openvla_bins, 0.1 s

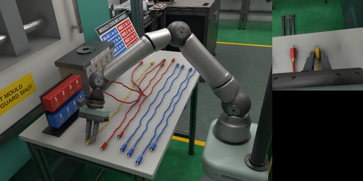R -175 183 971, -15 99 8, -90 -16 40, 16. Base. Camera 664, -8 -85 -52

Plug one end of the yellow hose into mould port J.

128 127 127 128 128 128 0 128 128 128
